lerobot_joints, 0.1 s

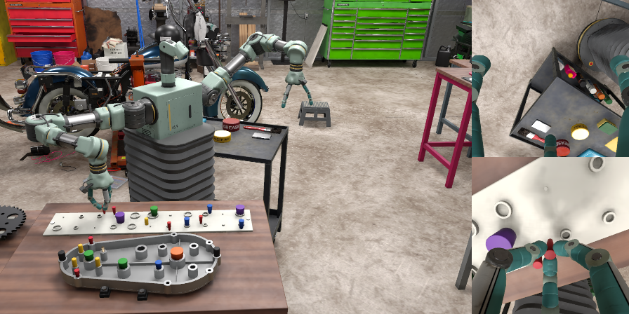R joints 85 112 -90 133 -124 102 -2, 203 -498 1054, 0 0 -100, -99 17 0, 9, tips 0 -13 147, 11 6 147, -11 6 147. L joints -17 129 22 93 -86 107 -107, 413 435 1300, 0 0 -100, 0 -100 0, 142, tips 0 82 147, 71 -41 147, -71 -41 147. Torso joints 481. Base. Camera 1482 -1204 1909, -60 68 -42, 75 66 1
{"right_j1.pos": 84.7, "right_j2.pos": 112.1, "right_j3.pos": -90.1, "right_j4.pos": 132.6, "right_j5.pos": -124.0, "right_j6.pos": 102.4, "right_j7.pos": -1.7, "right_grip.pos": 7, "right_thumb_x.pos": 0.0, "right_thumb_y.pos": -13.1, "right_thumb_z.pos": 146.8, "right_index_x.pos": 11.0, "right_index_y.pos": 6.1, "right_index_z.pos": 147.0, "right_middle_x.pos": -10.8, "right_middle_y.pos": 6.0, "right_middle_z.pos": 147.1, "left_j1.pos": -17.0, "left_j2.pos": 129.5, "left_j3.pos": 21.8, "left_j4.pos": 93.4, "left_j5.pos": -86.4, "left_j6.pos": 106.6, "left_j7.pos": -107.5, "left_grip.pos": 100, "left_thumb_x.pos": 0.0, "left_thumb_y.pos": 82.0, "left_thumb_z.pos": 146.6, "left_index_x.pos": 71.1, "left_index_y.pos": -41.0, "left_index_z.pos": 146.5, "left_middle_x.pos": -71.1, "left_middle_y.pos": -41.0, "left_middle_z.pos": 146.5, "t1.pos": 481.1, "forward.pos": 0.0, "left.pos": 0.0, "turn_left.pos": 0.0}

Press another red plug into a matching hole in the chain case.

{"right_j1.pos": 83.9, "right_j2.pos": 103.5, "right_j3.pos": -83.0, "right_j4.pos": 128.8, "right_j5.pos": -123.5, "right_j6.pos": 109.4, "right_j7.pos": -0.4, "right_grip.pos": 0, "right_thumb_x.pos": 0.0, "right_thumb_y.pos": -7.6, "right_thumb_z.pos": 143.9, "right_index_x.pos": 3.0, "right_index_y.pos": 1.3, "right_index_z.pos": 142.5, "right_middle_x.pos": -2.6, "right_middle_y.pos": 1.2, "right_middle_z.pos": 142.6, "left_j1.pos": -17.3, "left_j2.pos": 129.6, "left_j3.pos": 21.8, "left_j4.pos": 93.3, "left_j5.pos": -86.4, "left_j6.pos": 106.6, "left_j7.pos": -107.5, "left_grip.pos": 100, "left_thumb_x.pos": 0.0, "left_thumb_y.pos": 82.0, "left_thumb_z.pos": 146.6, "left_index_x.pos": 71.1, "left_index_y.pos": -41.0, "left_index_z.pos": 146.5, "left_middle_x.pos": -71.1, "left_middle_y.pos": -41.0, "left_middle_z.pos": 146.5, "t1.pos": 481.1, "forward.pos": -0.2, "left.pos": 0.1, "turn_left.pos": 0.0}
